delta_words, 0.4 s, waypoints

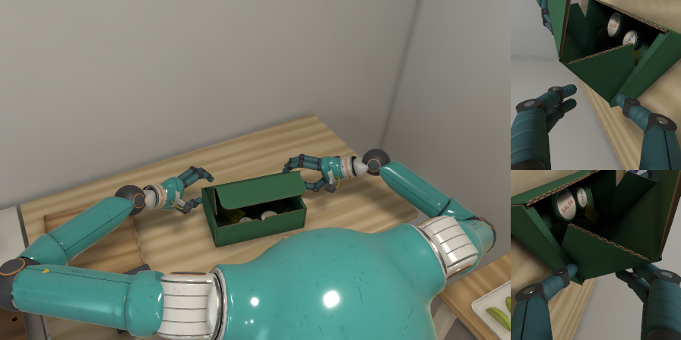R 135 900 970, -87 45 21, -46 -89 -1, 58, tips 0 -36 145, 12 42 146, -12 37 146. L -122 881 894, 63 45 63, -31 89 -33, 57, tips 0 38 146, 12 -36 147, -12 -36 146. Base. Camera 1028, 2 67 74, 100 -3 0

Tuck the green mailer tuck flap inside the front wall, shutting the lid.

R right 2 down 9 near 1 tipaway 2 tipright 1 close 13t500505500i500493499m500494500 L left 1 up 50 near 53 tipnear 2 tipright 1t500500499i500499500 B500500500
